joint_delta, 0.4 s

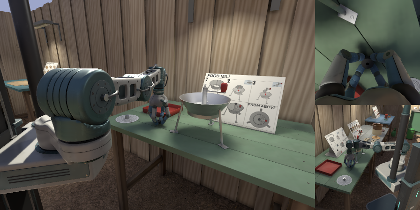R joints 56 -115 89 5 -8 86 -74, 427 338 22, -1 0 -100, -78 63 1, 27, tips 0 -23 156, 23 0 157, 0 22 157, -22 0 157. Torso joints 546. Base. Camera 243 -495 373, 20 94 -29, 98 -21 -1

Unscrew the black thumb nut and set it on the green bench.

R510482494522562483446485t500514494i472500484m502474486r525500486 T499 B500500500
